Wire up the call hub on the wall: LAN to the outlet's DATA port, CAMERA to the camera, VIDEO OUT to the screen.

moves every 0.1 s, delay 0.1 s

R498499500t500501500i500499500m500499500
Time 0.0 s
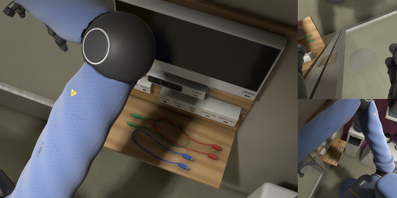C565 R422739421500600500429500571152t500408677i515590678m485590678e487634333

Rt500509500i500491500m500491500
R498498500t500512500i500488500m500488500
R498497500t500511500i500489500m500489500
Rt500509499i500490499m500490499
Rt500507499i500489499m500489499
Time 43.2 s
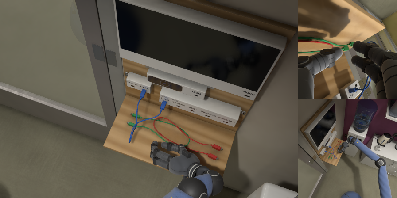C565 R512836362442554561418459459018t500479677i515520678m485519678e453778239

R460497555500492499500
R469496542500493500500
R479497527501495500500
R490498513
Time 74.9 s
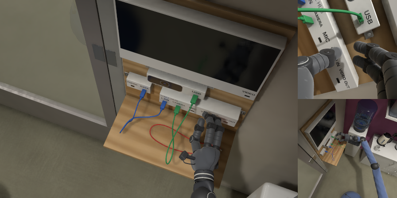C565 R551798365514518598540409511021t500478677i515521678m485521678e458829223

R519537485470509477500
R517535488470510477500e501465488
R514534490470511478500
R510533493470512478500
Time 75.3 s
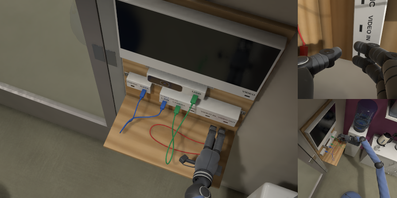C565 R559813359534545583516411542021t500478677i515521678m485521678e459818218

R505533496470513478500
R498531498470514479500
R490529499470515480500
R484524500471518483500
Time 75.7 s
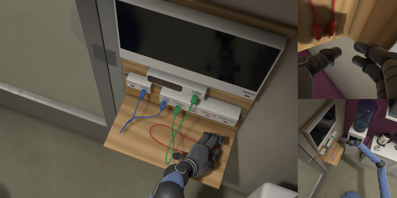C565 R561828355563559551502433574021t500478677i515521678m485521678e459809219

R479517501474523486500e496473557
R481507502480523490500
R486500503487519494500
R492497502493513497500
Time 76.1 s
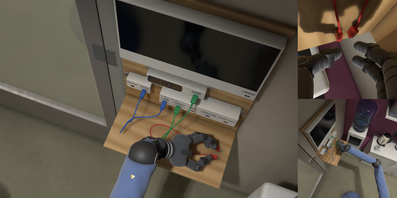C565 R555834354583555508518460590021t500478677i515521678m485521678e457798242

R496497502497507499500
hold
R498499502
hold
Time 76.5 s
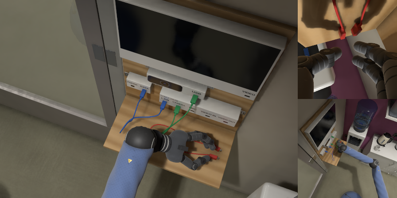C565 R554834354584555502523462590021t500478677i515521678m485521678e456796247

hold
R504505501
R509510501
R511513501
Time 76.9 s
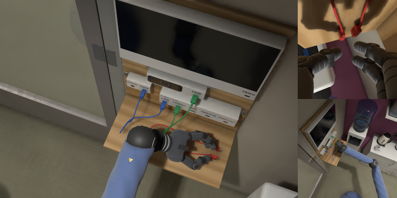C565 R555836354584555501524462590021t500478677i515521678m485521678e456797248

R509512501
R505513500
R501514500
R499514501t500503499i500498499m500498499
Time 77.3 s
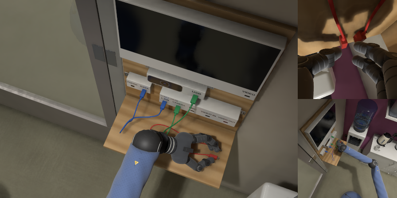C565 R559842354584555501524462589021t500478677i515521678m485521678e456800248

R499511501t500502500i500498500m500498500
R499505501t500503499i500498499m500497499
Rt500505499i500495499m500495499
Rt500507498i500494498m500493498
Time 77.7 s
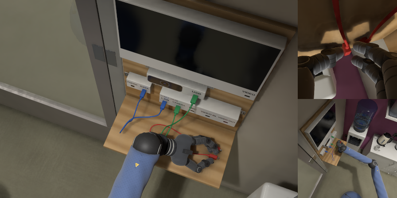C565 R559845354584555501524462590013t500482675i515519677m485518677e457803247

Rt500507497i500493498m500493498
Rt500513495i500489496m500489496
Rt500517492i500485494m500487494
Rt500515493i500485494m500489495
